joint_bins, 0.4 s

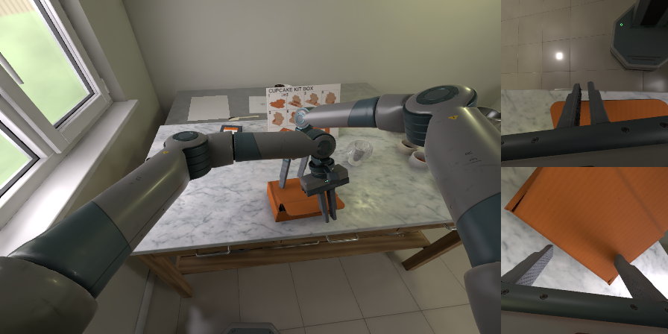R joints 95 22 -123 69 123 -71 -8, 662 -165 986, -27 10 -96, -65 71 26, 120. L joints 78 -7 -90 78 98 -74 94, 466 -253 1028, -32 -29 -90, -25 94 -21, 14. Torso joints 850. Base. Camera 139 1 1578, 71 1 -71, 1 -100 0

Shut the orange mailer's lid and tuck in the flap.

120 142 143 120 145 126 108 239 132 128 122 128 114 133 129 28 129 128 128 128
